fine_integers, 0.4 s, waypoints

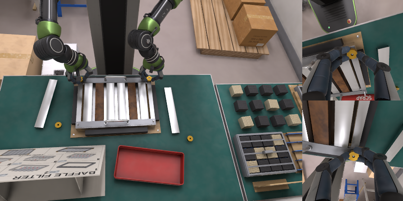R 267 -148 54, 1 0 -100, 27 -96 1, 12, tips 0 -15 144, 12 11 145, -12 17 146. L 263 160 54, 0 -2 -100, 34 94 -2, 14, tips 0 17 144, 12 -14 146, -12 -14 146. Base. Camera 787 3 877, -44 16 -88, 9 99 14
26719,-14831,5394,31068,4346,160,1226,0,-1543,14429,1152,1054,14540,-1151,1734,14607,26312,15966,5384,5390,30877,-275,1394,0,1702,14413,1152,-1425,14581,-1151,-1377,14570,0,0,0

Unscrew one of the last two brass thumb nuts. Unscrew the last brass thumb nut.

26436,-15038,5470,24844,19173,36,0,0,784,13261,1152,-378,13856,-1152,-406,13735,26120,15959,5437,-10573,29533,-129,35,0,-591,13321,1151,421,13785,-1152,369,13778,6,-14,-3
